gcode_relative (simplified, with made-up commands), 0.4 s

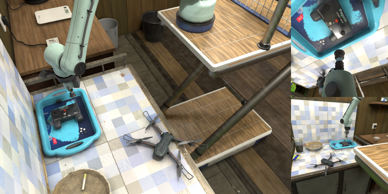R 870 15 832, 0 0 -100, -31 -95 0, 40. Camera 872 731 1533, -28 -61 -74, -91 42 0

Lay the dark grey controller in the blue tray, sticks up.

M2
